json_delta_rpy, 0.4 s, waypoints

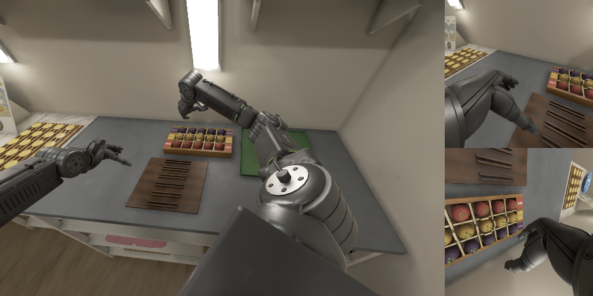R 582 -512 1047, 15 -70 -70, 61 62 -50, 34, tips 12 7 105, 13 72 105, 6 37 62, -8 33 56, -18 33 50. L 615 -185 1032, -19 -58 -80, -97 22 7, 81, tips 13 10 103, 18 -89 104, 3 -90 105, -11 -90 102, -24 -88 86. Base. Head -54 45. Camera 103 -69 1472, 41 -57 -71, -81 -59 0

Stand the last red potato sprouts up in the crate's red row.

{"done": true}
